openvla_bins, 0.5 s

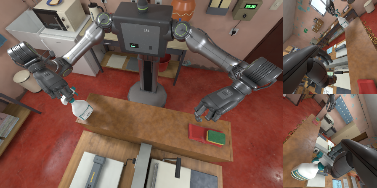R -381 13 658, 2 70 71, 84 37 -39, 19, tips 19 35 148, 28 71 149, 8 72 149, -11 49 68, -26 49 61. L 283 95 567, 1 74 68, 97 -17 18, 46, tips 18 -24 148, 28 -87 149, 8 -88 149, -12 -48 79, -25 -47 71. Camera 860, -5 -47 -88

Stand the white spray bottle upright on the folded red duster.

209 168 105 128 121 116 9 128 128 128 128 128 128 128 128 128 127 129 128 128 128 128 129 129 128 128 128 128 103 128 128 128 128 128 128 128 128 128 128 128 128 128 128 128
